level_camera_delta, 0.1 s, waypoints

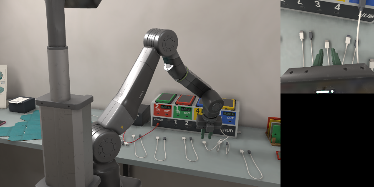R 323 589 1360, 2 91 42, 100 0 -4, 23. Base. Camera 641, 0 27 96, 100 -1 0

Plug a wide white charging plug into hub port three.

R501523512 B500500500
